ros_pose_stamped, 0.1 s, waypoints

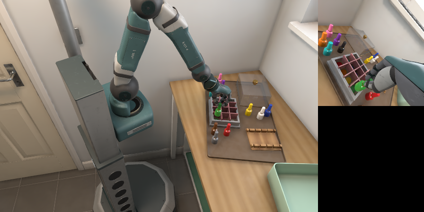R 457 -155 135, 0 -3 -100, 93 -36 1, 4, tips 15 37 124, 21 54 125, 3 59 125. Base. Camera -179 -677 908, 36 61 -71, 85 -52 -2
pose: {position: {x: 0.4567, y: -0.1553, z: 0.1347}, orientation: {x: 0.825, y: 0.566, z: -0.008, w: 0.013}}
gripper: {position: 0.0040}
thumb: {thumb_x: 0.0149, thumb_y: 0.0374, thumb_z: 0.1239}
index: {index_x: 0.0213, index_y: 0.0536, index_z: 0.1248}
middle: {middle_x: 0.0035, middle_y: 0.0594, middle_z: 0.1251}
base: {forward: 0.0000, left: 0.0000, turn_left: 0.000}

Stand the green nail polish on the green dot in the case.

pose: {position: {x: 0.4570, y: -0.1552, z: 0.0995}, orientation: {x: 0.828, y: 0.561, z: -0.007, w: 0.012}}
gripper: {position: 0.0000}
thumb: {thumb_x: 0.0149, thumb_y: 0.0485, thumb_z: 0.1199}
index: {index_x: 0.0203, index_y: 0.0485, index_z: 0.1228}
middle: {middle_x: 0.0040, middle_y: 0.0518, middle_z: 0.1215}
